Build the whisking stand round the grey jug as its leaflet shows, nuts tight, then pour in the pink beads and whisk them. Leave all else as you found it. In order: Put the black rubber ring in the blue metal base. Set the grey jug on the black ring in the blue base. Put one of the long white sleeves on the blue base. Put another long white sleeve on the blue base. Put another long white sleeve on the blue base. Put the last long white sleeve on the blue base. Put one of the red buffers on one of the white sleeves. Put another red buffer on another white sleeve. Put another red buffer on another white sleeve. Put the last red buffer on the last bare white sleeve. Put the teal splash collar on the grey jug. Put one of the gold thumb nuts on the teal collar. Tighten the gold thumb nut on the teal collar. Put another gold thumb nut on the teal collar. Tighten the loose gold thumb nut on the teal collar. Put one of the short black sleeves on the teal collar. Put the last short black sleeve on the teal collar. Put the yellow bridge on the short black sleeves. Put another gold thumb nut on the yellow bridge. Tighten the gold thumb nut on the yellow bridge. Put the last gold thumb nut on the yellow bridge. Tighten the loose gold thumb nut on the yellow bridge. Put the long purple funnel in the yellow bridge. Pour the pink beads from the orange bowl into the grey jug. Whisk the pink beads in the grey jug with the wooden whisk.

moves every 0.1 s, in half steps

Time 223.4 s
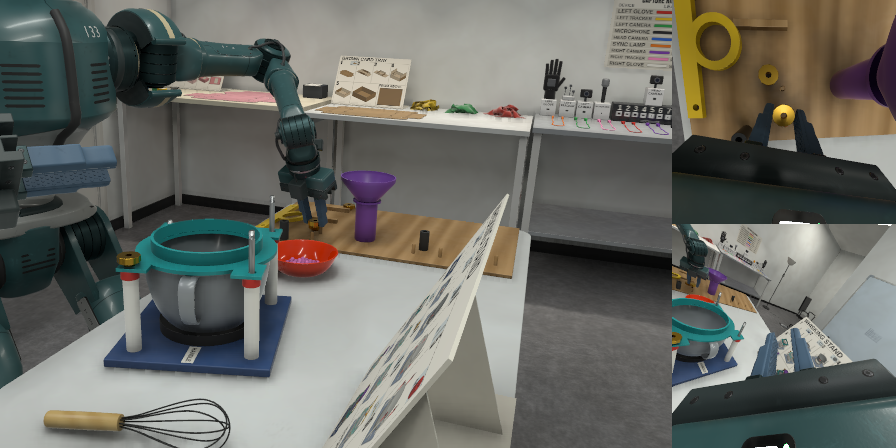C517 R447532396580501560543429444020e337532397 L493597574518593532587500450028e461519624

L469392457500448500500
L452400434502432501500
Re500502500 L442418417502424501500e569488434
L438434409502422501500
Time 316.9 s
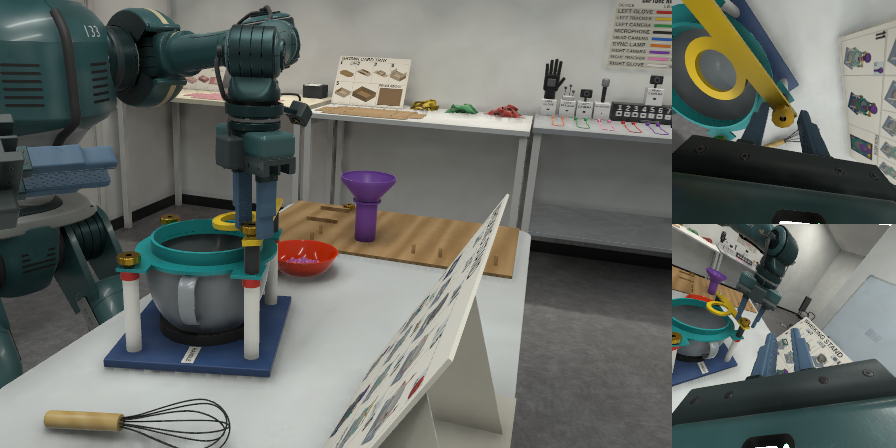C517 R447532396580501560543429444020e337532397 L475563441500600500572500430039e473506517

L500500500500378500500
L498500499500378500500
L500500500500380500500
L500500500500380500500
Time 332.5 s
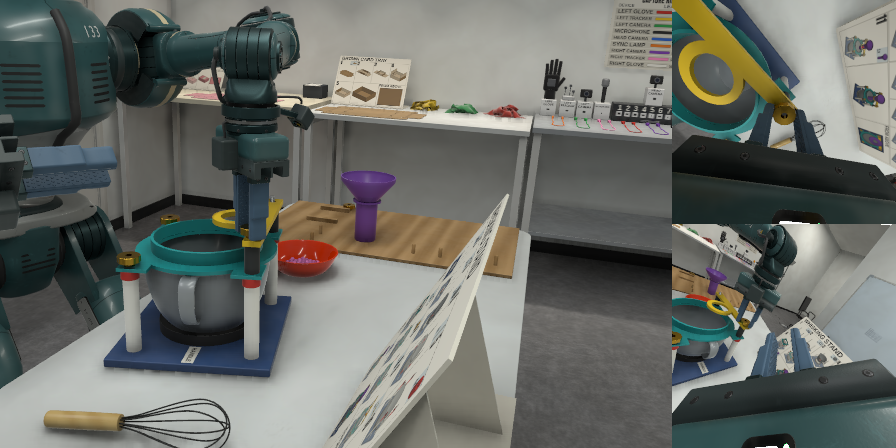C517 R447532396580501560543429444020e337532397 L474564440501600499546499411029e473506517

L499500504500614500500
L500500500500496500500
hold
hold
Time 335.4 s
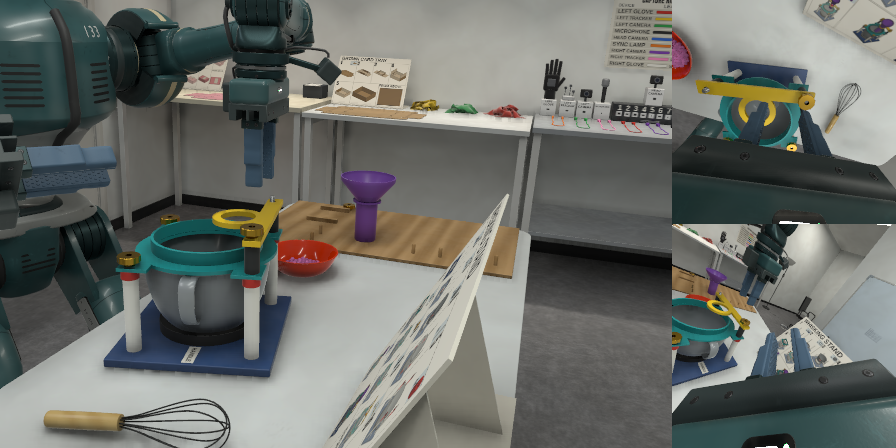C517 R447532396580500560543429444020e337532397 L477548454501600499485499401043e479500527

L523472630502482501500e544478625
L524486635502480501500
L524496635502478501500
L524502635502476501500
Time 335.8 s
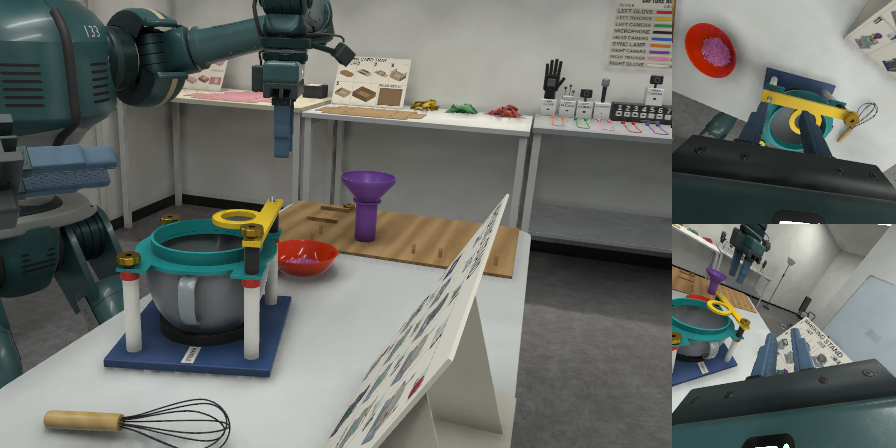C517 R447532396580501560543429444020e337532397 L482545482501600499500499400043e487498554

L524508635502474501500
L524510635502474501500
L524514635502474501500
L524516635502474501500e468524626
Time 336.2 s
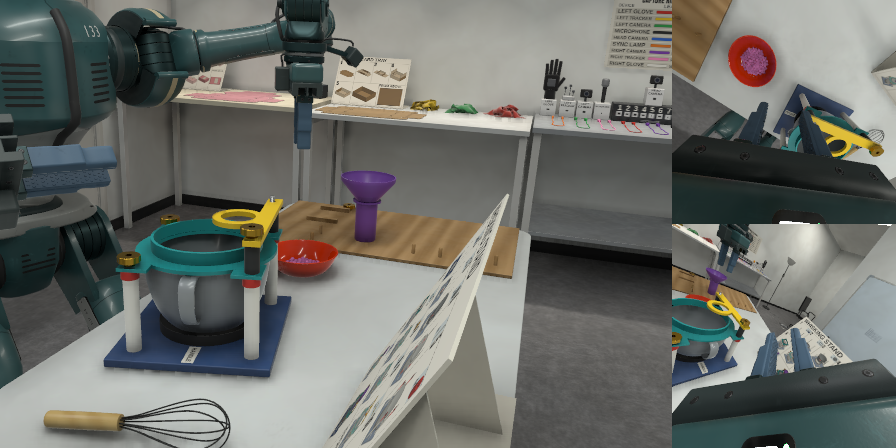C517 R447532396580501560543429444020e337532397 L488547510500600499519499402043e486502582

L524520635503472500500e458526621
L524522635503472500500
L524524632502472501500
L524526632502472501500
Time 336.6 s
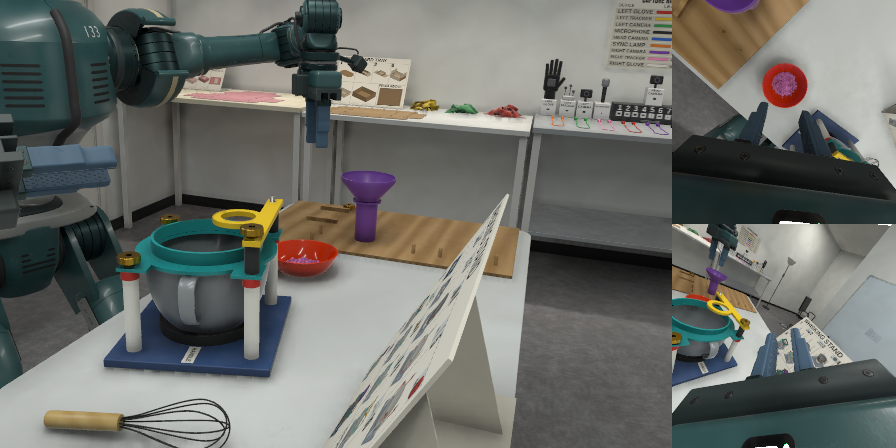C517 R447532396580501560543429444020e337532397 L494551538501600499538499408043e476510608

L524528635502472501500
L524528632502474501500
L525530631502474501500
L525534631501472498500
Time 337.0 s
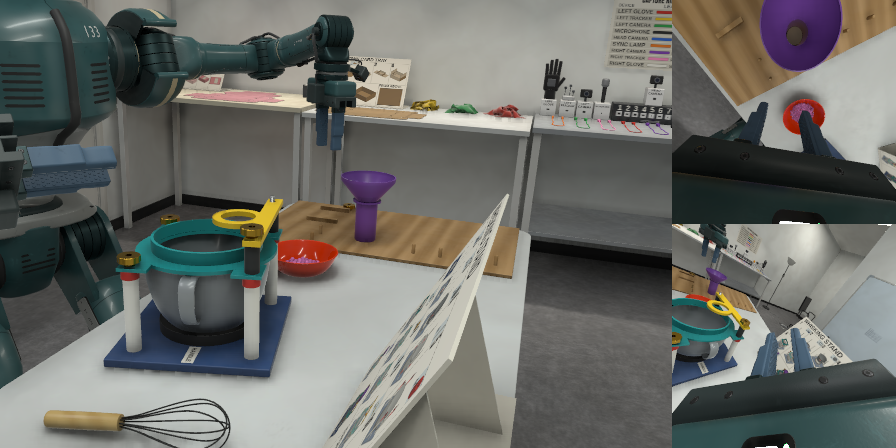C517 R447532396580501560543429444020e337532397 L499557566500600499555500417043e459518625

L525536631501472498500e424532545
L523536630500474500500e432534534
L524540625502476501500
L523544627502476501500
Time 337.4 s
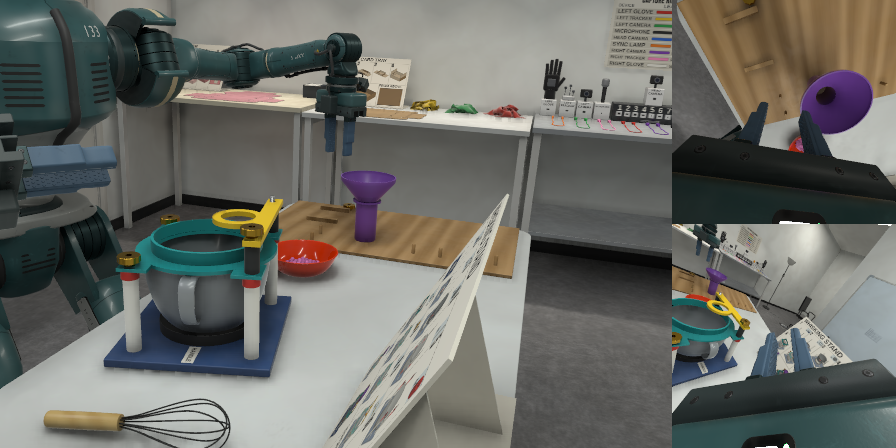C517 R447532396580501560543429444020e337532397 L505566593500600500570500429043e444525634

L524548625501478498500
L524552622501480498500e467512511
L523560620501480498500e478512506
L524568612500482500500e490504503
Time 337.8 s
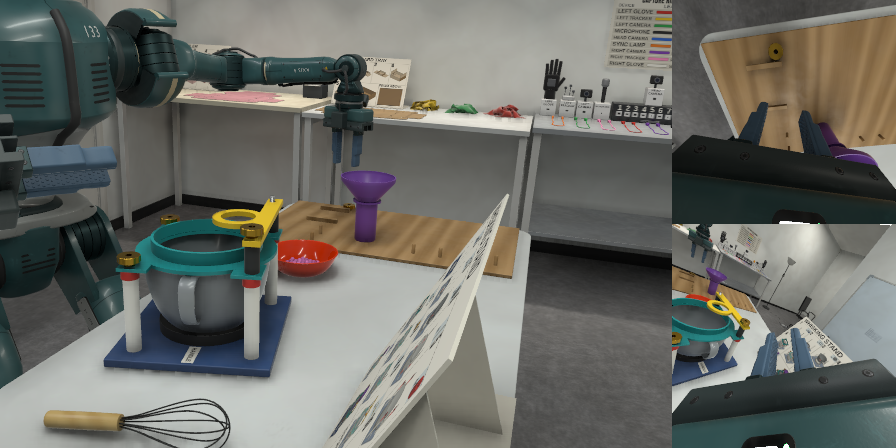C517 R447532396580501560543429444020e337532397 L510577619500600499580500440043e436527637

L520578597501484498500e500502500
L517582578501488498500e510502497
L511570548e511506496
L506552522501498498500
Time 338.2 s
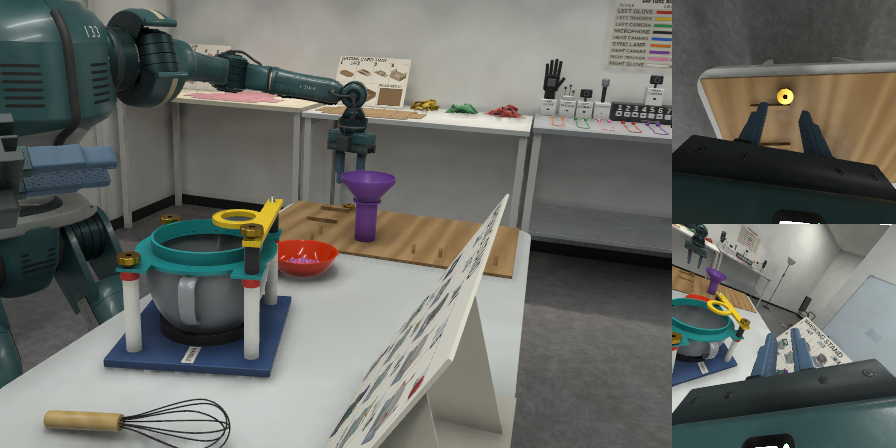C517 R447532396580501560543429444020e337532397 L513593633500600500584500446043e437527636

L505528504
L503510500
hold
L500500500
L500502500
L500512497
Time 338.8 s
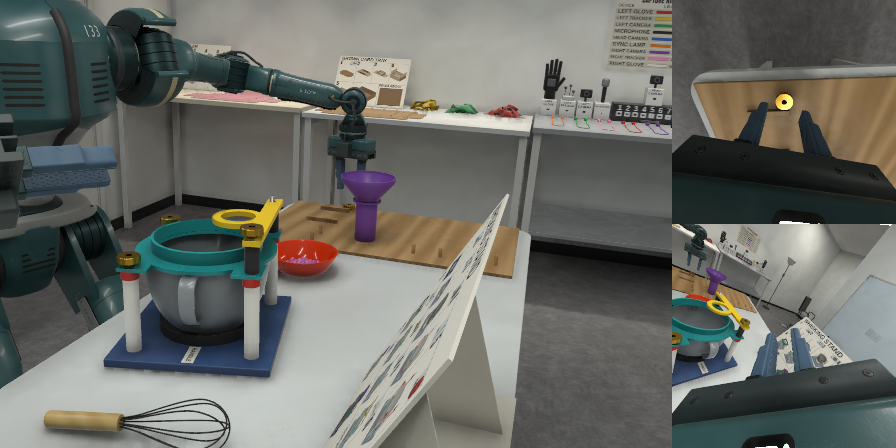C517 R447532396580501560543429444020e337532397 L513595634501600500584499446043e438528636

L500524497
L501536498500500503500
L501544498
L500540497
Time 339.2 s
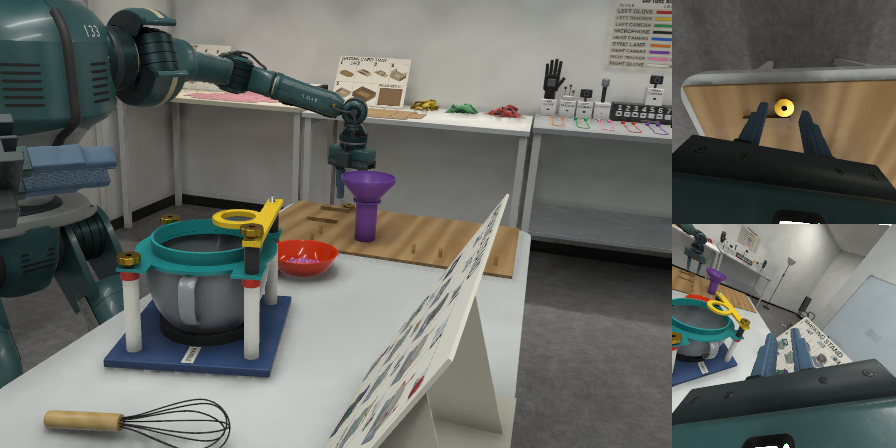C517 R447532396580501560543429444020e337532397 L513602633499600500584501446043e440527635

L498530499
L500516500
L500506500
hold
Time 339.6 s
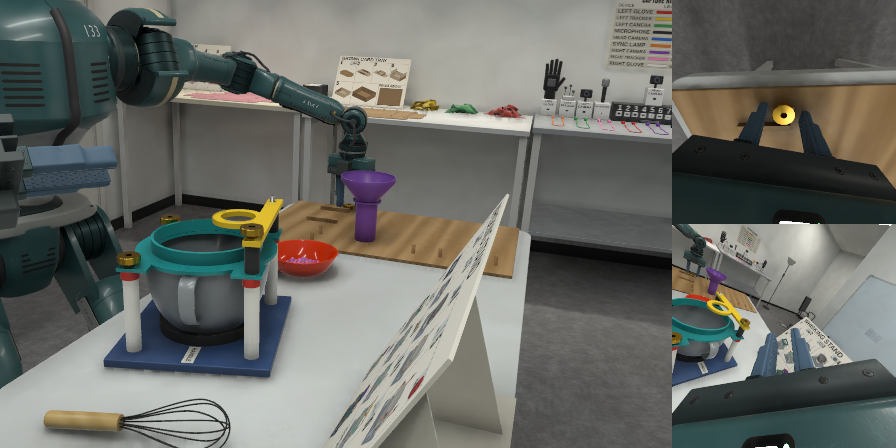C517 R447532396580501560543429444020e337532397 L513607633499600500584501446043e441527635

hold
L500500500500498500460
L500500500500498500460
L500500500500500500460
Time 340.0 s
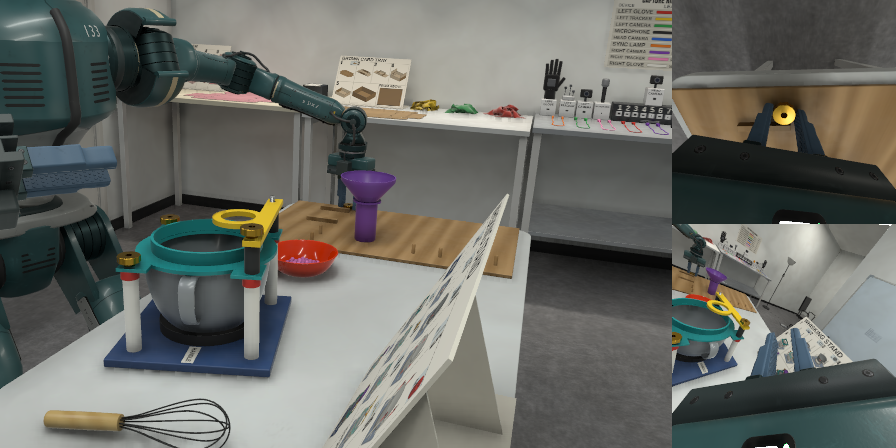C517 R447532396580501560543429444020e337532397 L513607633499600500585501447029e441527635

hold
hold
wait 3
L500480500e490506503
L501458498500498500500e486502505
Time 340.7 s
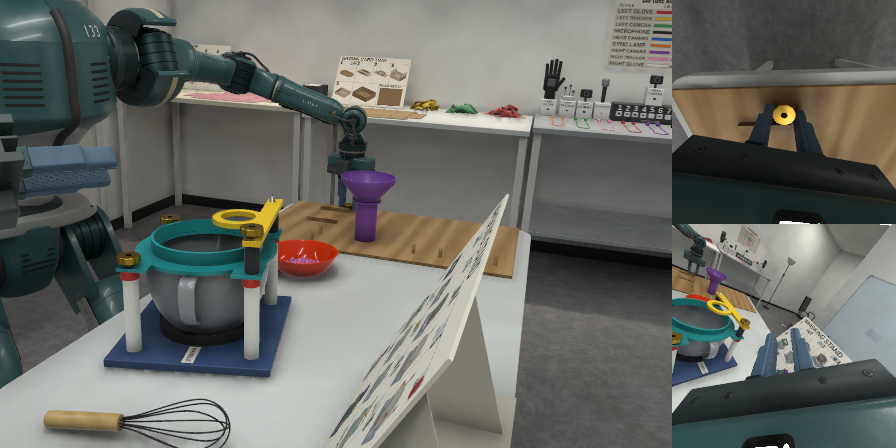C517 R447532396580501560543429444020e337532397 L513605633499600500584501446028e441528635

L504430485500488500500e486498505
L508410466500478500500e493496502
L510404440500470500500e503494500
L511408418500466500500e515490496
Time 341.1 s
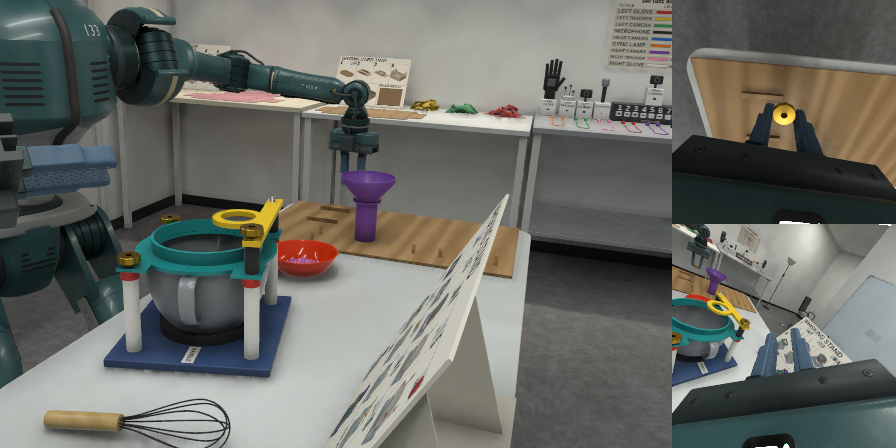C517 R447532396580501560543429444020e337532397 L514588626500600500591500459028e439527636

L510416400502462501500e526488492
L506424392500458503500e534488488
L504432388499454502500e539488484
L500438386499452502500e544484481
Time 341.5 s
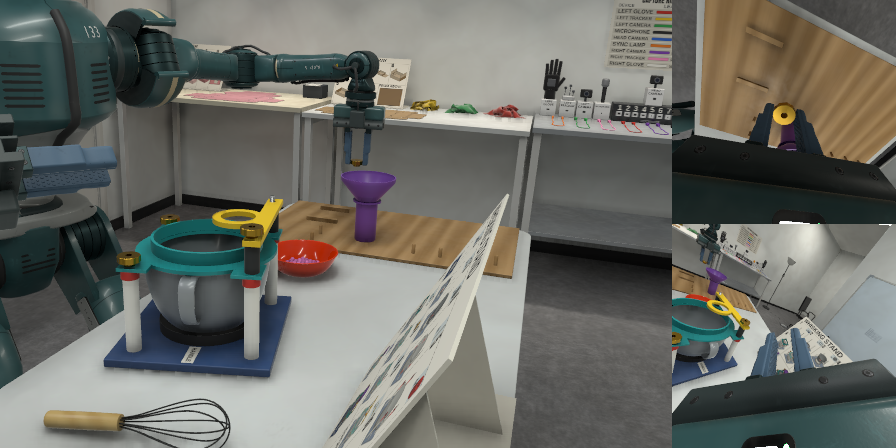C517 R447532396580501560543429444020e337532397 L515572604500600500599500488028e446525633

L496442382500450500500e547482477
L491448381500450500500e550482473
L487450380500448500500
L484452378499446502500
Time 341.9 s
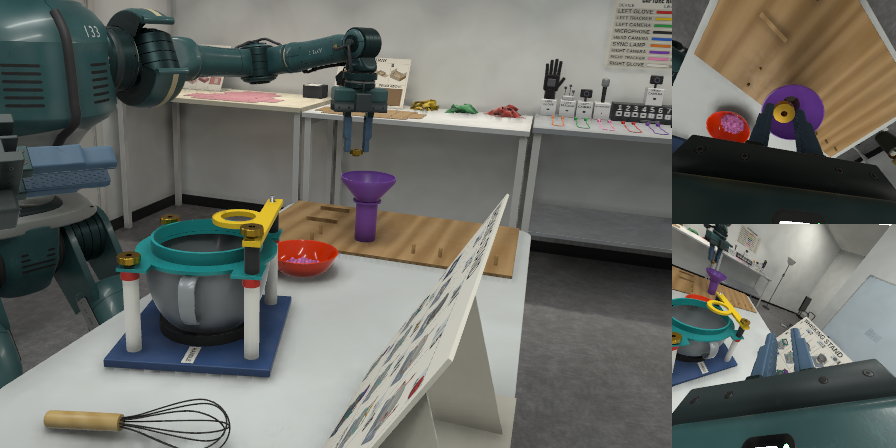C517 R447532396580501560543429444020e337532397 L513560579500600501597500525028e457520627

L479456377499446502500
L476460378500446500500
L474462378500444500500
L471466379500446500500
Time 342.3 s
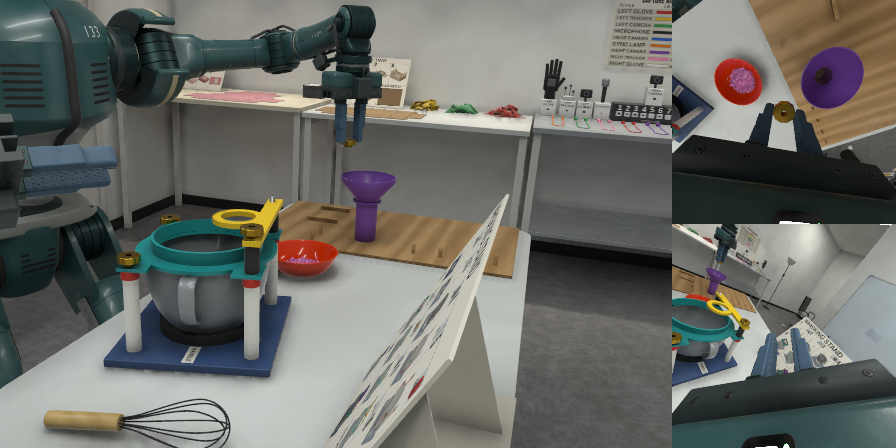C517 R447532396580501560543429444020e337532397 L507551552500600501580500560028e469513616

L466468378498448499500e553458429
L461470379498448499500e549454421
L458474379500448500500e544456418
L455480379499450502500e540460405
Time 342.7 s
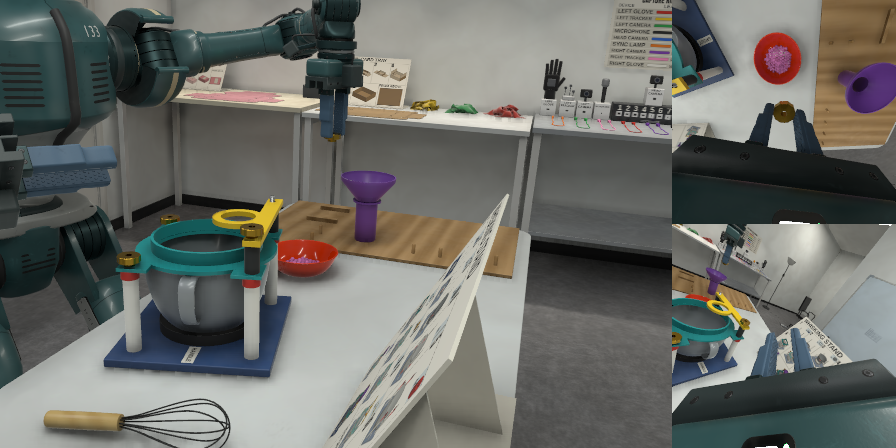C517 R447532396580501560543429444020e337532397 L499545527501600500552499585028e480504599

L451486379499454502500e534462401
L447490381500456500500e526464398
L444502381500458500500e520470393
L442514387498462499500e513478395
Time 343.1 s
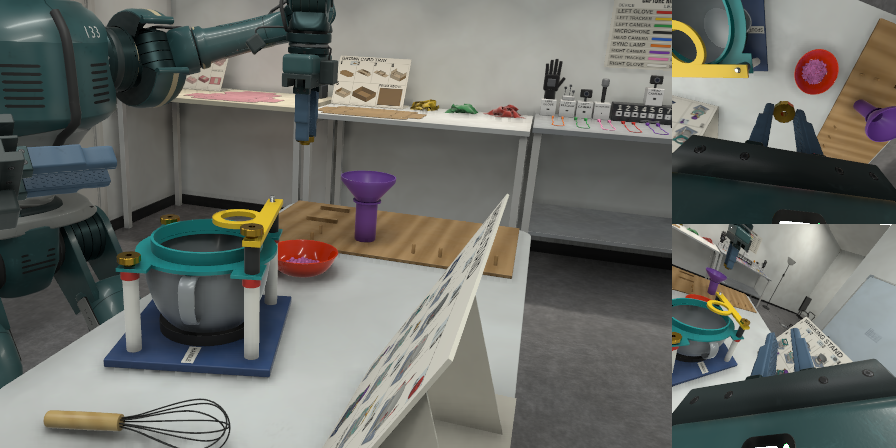C517 R447532396580501560543429444020e337532397 L487543502500600501523499597028e486496577

L447536403498468499500e508490409
L455550427497476500500
L473554455499486502500
L489546482
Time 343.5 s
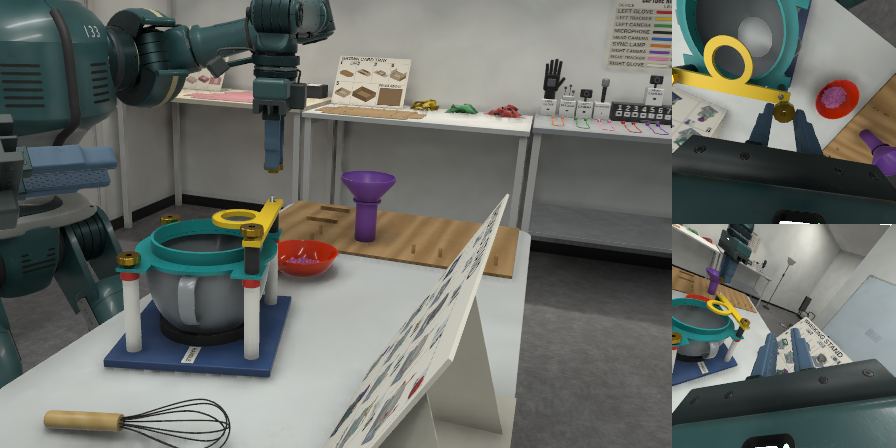C517 R447532396580501560543429444020e337532397 L478552485500600500505500600028e487496561

L496528495
hold
L500500500
hold
hold
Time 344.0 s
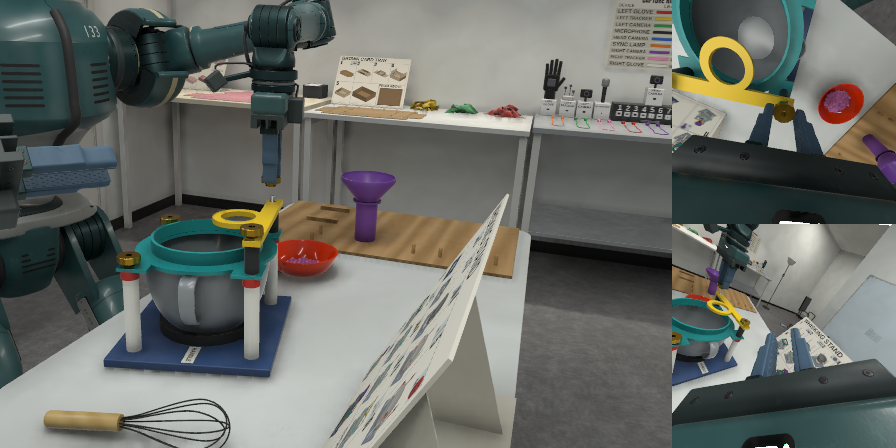C517 R447532396580501560543429444020e337532397 L477556485500600500505500600028e487498560

L502504501
L502508501
L503510500500500497500
L501510498
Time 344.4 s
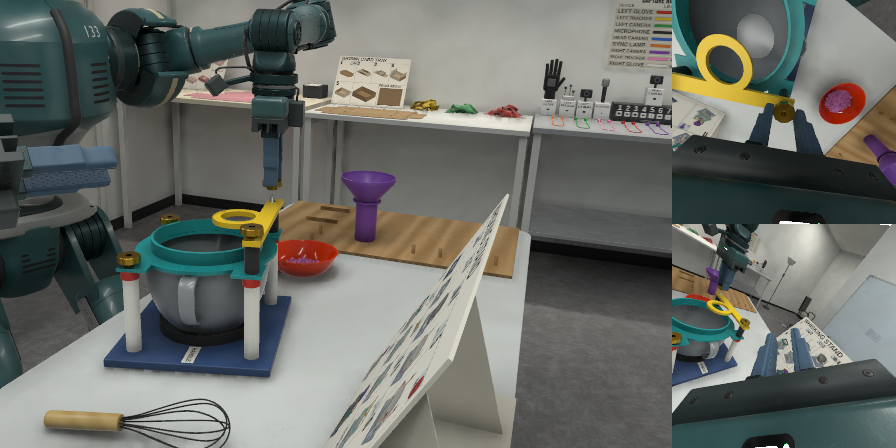C517 R447532396580501560543429444020e337532397 L478557485501600500505500600028e487498560

L500510500
L502510501
L502510501
L501510498
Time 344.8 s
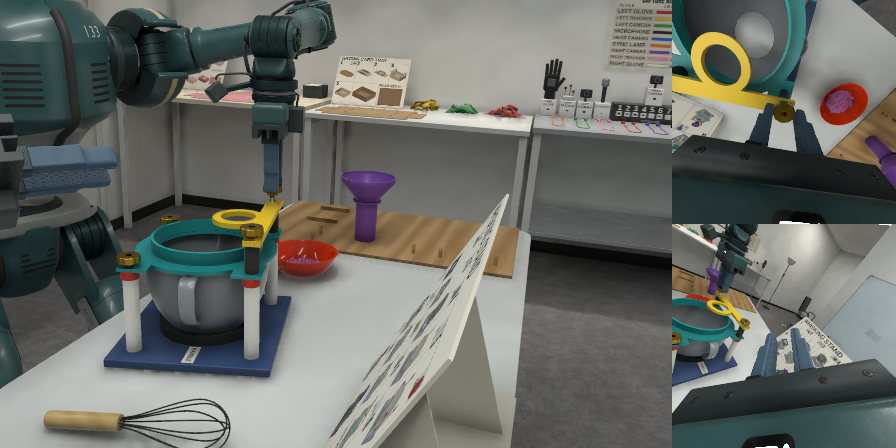C517 R447532396580501560543429444020e337532397 L478560485501600500505500600028e488499560

L500510500
L500510500
L500510500
L500510500
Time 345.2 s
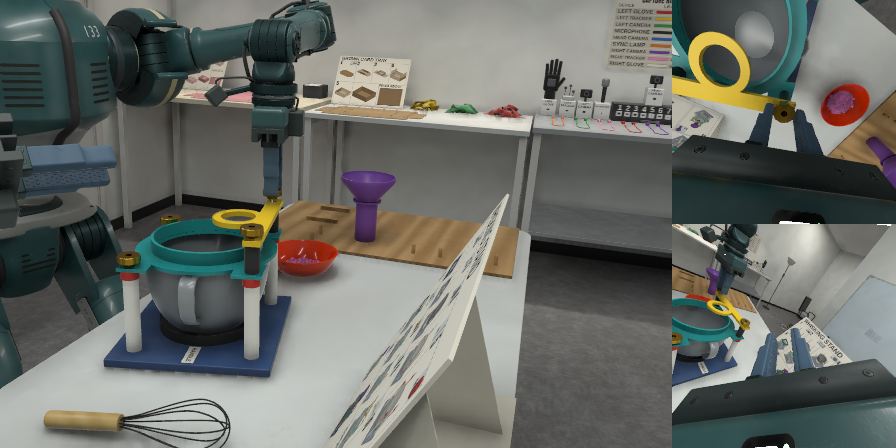C517 R447532396580501560543429444020e337532397 L478561485501600500505500600028e488500560

L500500500
hold
hold
hold
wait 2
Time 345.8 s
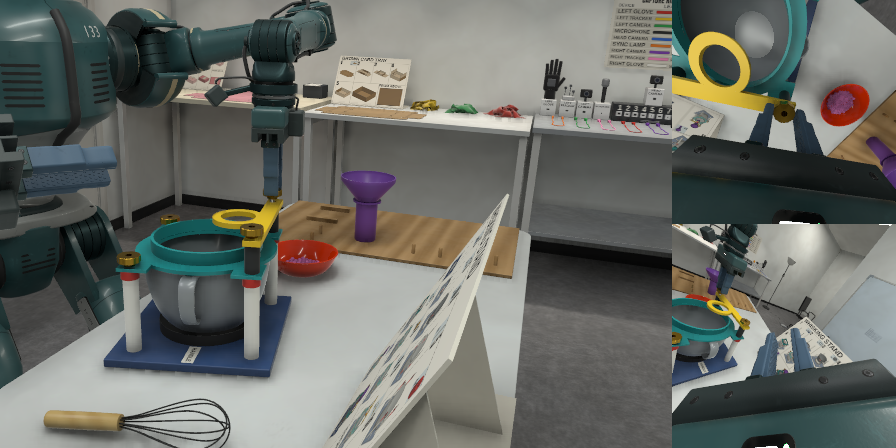C517 R447532396580501560543429444020e337532397 L478561485501600500505500600028e488500560

L500500500500546500500
L500500500500594500500
L500500500500614500500
L500500500500614500500
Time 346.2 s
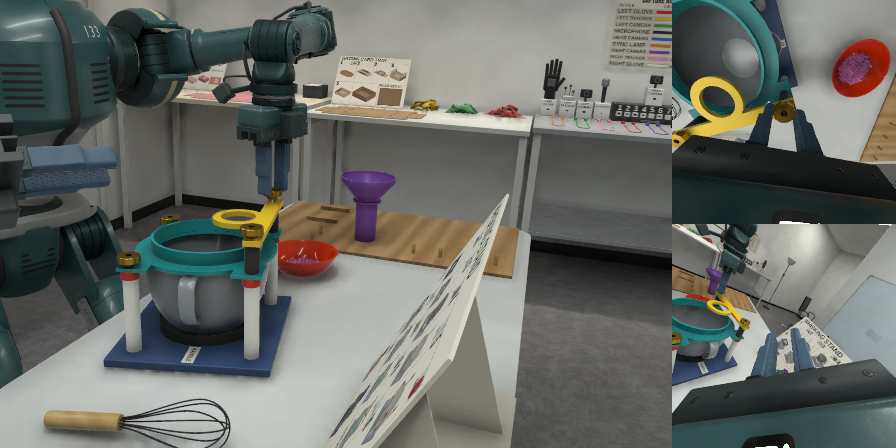C517 R447532396580501560543429444020e337532397 L478561484501600499563500577028e488502560

L502500501500616500500e502508501
L502500501500616500500
L503500500501616498500
L503500500501616498500e501506498
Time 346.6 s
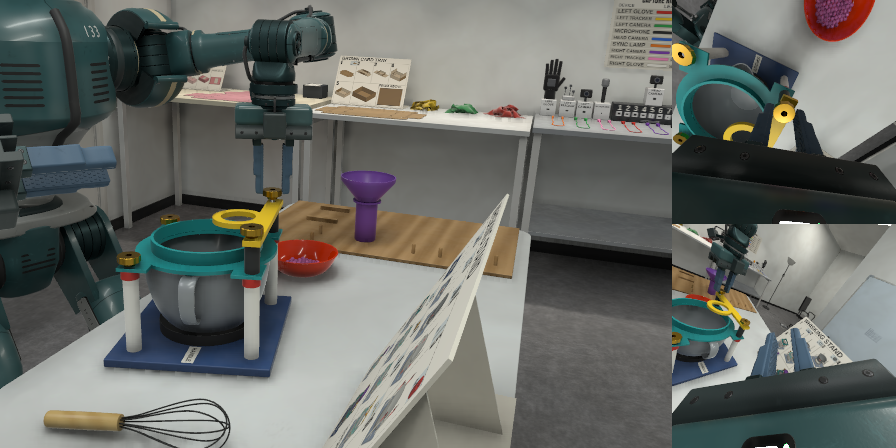C517 R447532396580501560543429444020e337532397 L477561484500600499600500504028e488504560

L503500500501616498500
L503500500501614498500
L503500500500616500500
L503500500500618500500e500502500
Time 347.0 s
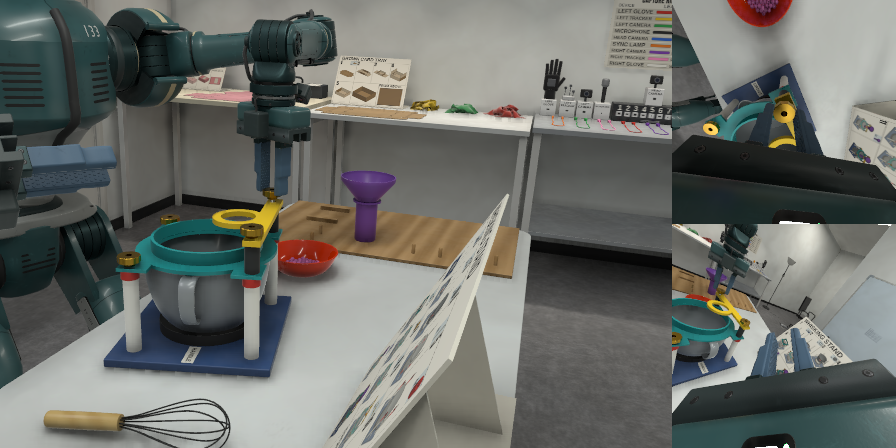C517 R447532396580501560543429444020e337532397 L477561484500600500569500428028e489506560

L503500500501616498500
L503500500501614498500
L503500500500616500500
L503500500500616500500
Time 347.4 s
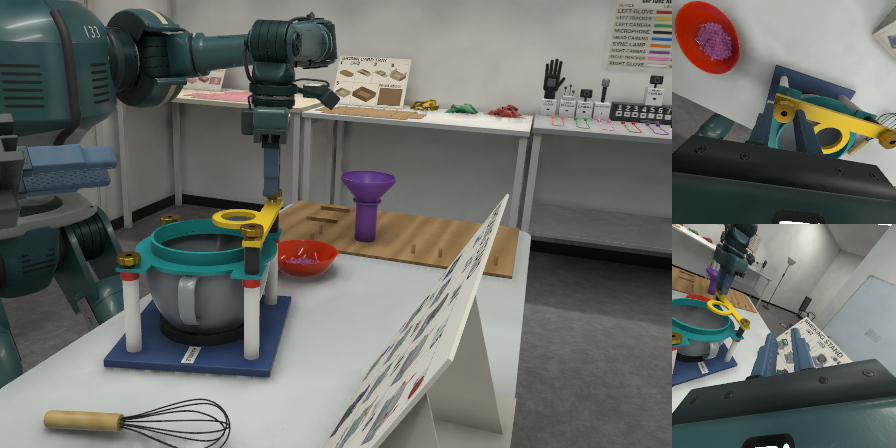C517 R447532396580501560543429444020e337532397 L477561485500600500492500400028e489507560

L503500500500616500500e500500500
L503500500500616500500
L503500500501616498500
L503500500500616500500
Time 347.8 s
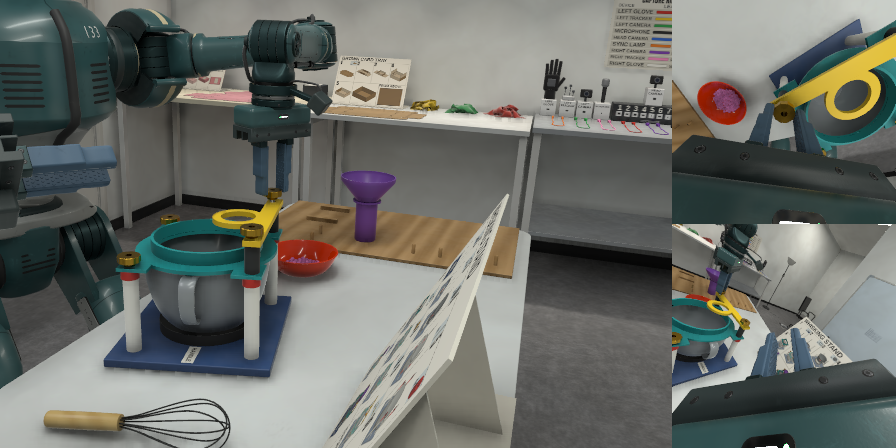C517 R447532396580501560543429444020e337532397 L477561485500600500421500439028e489508560

L503500500500618500500
L503500500501610498500
L501500498500568500500e500498500
L501500498498526499500
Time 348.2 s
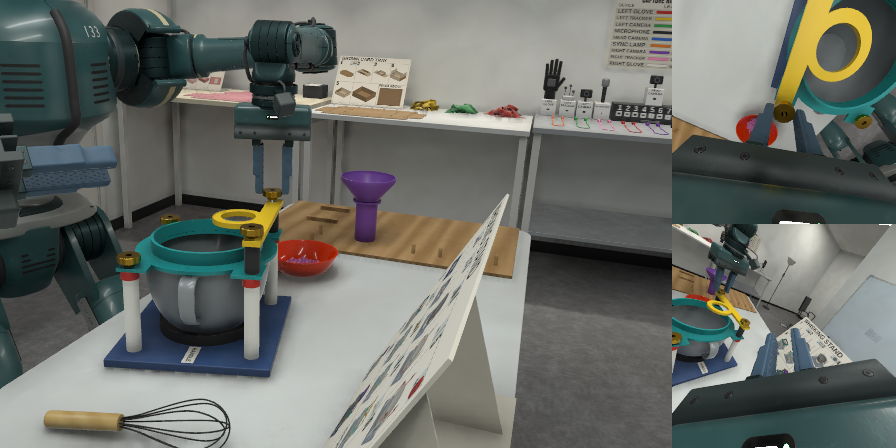C517 R447532396580501560543429444020e337532397 L477561485500600500400500497028e489509560

hold
hold
L501502498500450500514
L501502498500400500512
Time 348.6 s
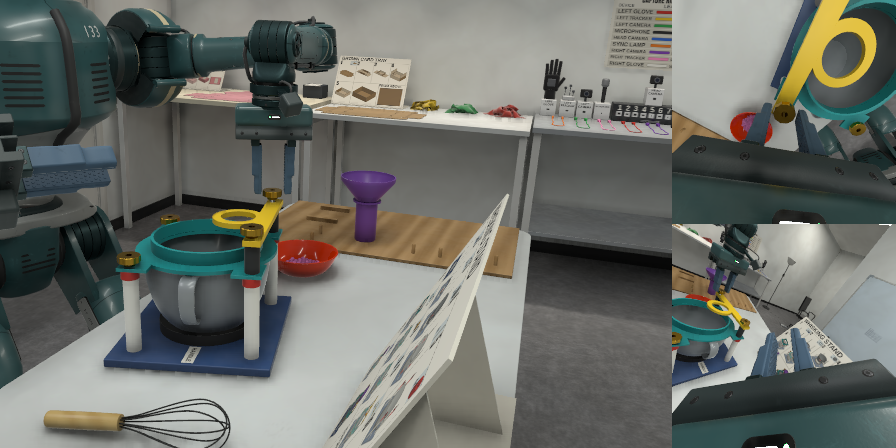C517 R447532396580501560543429444020e337532397 L478561485500600500403500475038e489509560

L501504498498378499500
L501502498498378499500e499490502
L500502500500378500500
L500502500500376500500
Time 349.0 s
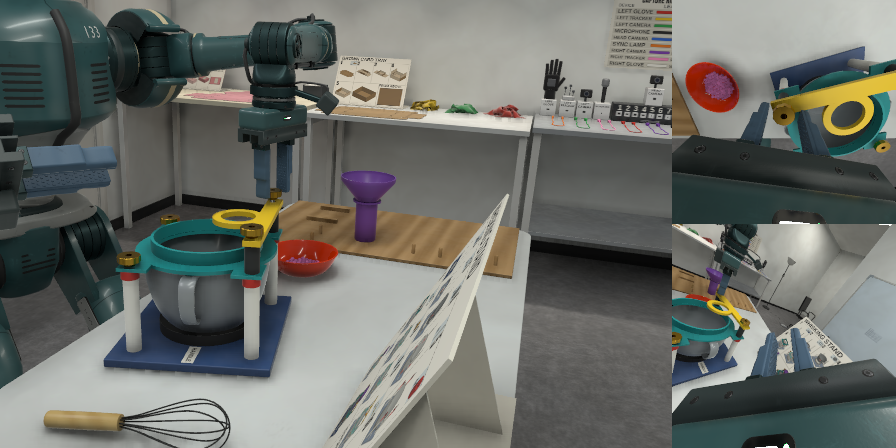C517 R447532396580501560543429444020e337532397 L478562484501600500459501409040e489508560

L500502500498376499500
L500502500498378499500
L500502500499378502500e499490502
L500502500499376502500
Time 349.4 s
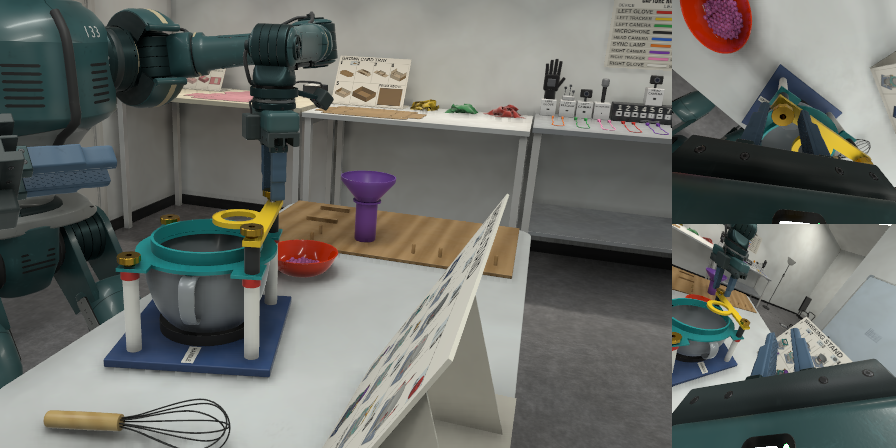C517 R447532396580501560543429444020e337532397 L478562484501600500546500411040e489507560

L500500500500378500500
L500502500500378500500
L500500500498378499500
L500500500498378499500e498490499
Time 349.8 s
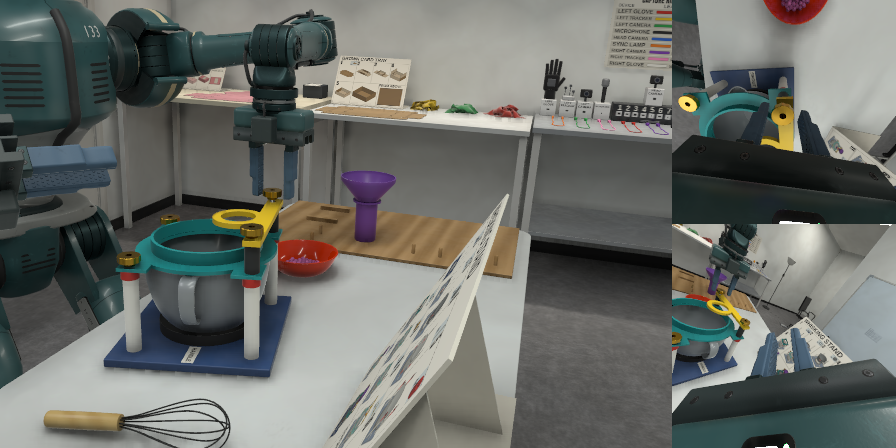C517 R447532396580501560543429444020e337532397 L478562484501600500595499468040e489506560

L500500500500378500500
L500500500500378500500
L500500500498378499500
L498500499498376499500e497486500
